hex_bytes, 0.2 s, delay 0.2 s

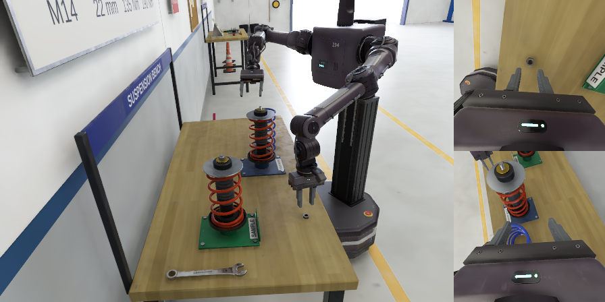R 84 431 1417, -14 71 -69, -98 0 20, 80. L 230 671 869, 2 100 -4, -98 1 -21, 34. Base. Camera 730, -3 46 89, 100 7 0

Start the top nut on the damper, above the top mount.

7FF7FE7FB80080080046A81381C7E48067ED7C9B17800800800
